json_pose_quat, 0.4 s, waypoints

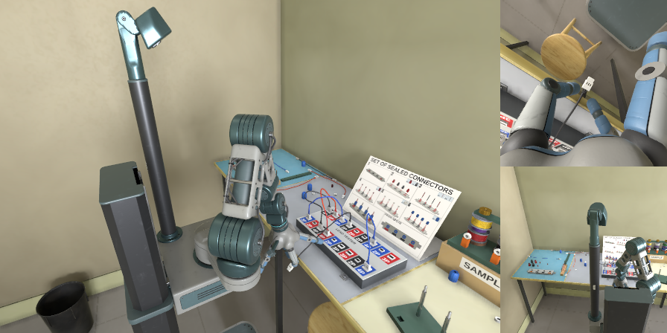R 324 -33 10, 26 -5 -96, 19 98 0, 24, tips 0 -22 158, 124 0 138, 0 22 157, -124 0 138. Base. Camera -129 -678 731, 39 83 -40, 89 -45 -5
{"arm": {"position": [0.324, -0.033, 0.010], "rotation": [0.136, 0.094, 0.986, -0.014], "gripper": 0.024, "thumb": [0.000, -0.022, 0.158], "index": [0.124, 0.000, 0.138], "middle": [0.000, 0.022, 0.157], "ring": [-0.124, 0.000, 0.138]}, "base": [0.000, 0.000, 0.000]}

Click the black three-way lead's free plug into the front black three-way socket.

{"arm": {"position": [0.324, -0.033, -0.018], "rotation": [0.130, 0.100, 0.986, -0.013], "middle": [0.000, 0.022, 0.158], "ring": [-0.125, 0.000, 0.138]}, "base": [0.000, 0.000, 0.001]}
